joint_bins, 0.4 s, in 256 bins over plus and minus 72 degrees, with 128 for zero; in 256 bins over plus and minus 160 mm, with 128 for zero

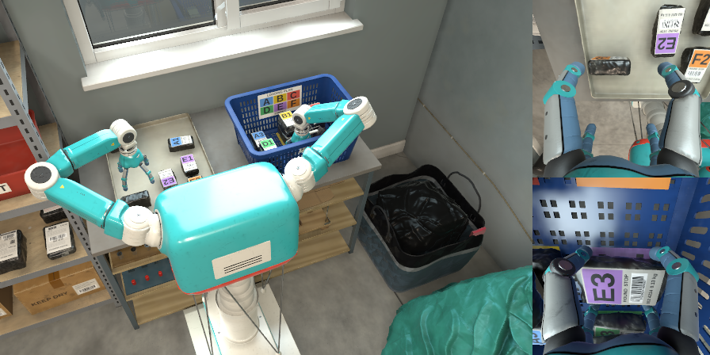R joints 103 92 -122 112 -80 58 76, 396 -445 38, -1 1 -100, -72 70 1, 98, tips 0 -58 124, 56 0 123, 0 54 123, -53 0 123. L joints 98 74 -73 123 -71 90 26, 376 237 201, 0 1 -100, 70 -71 -1, 122, tips 0 68 123, 68 0 123, 0 -68 123, -68 0 123. Torso joints 335. Base. Camera -848 212 1447, 62 -25 -75, -37 -93 0

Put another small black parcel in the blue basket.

126 126 128 127 128 126 127 169 128 128 128 129 128 128 128 128 128 128 128 128 128 128 128 128 128 128 128 248 128 128 128 128 128 128 128 128 128 128 128 128 128 128 128 128
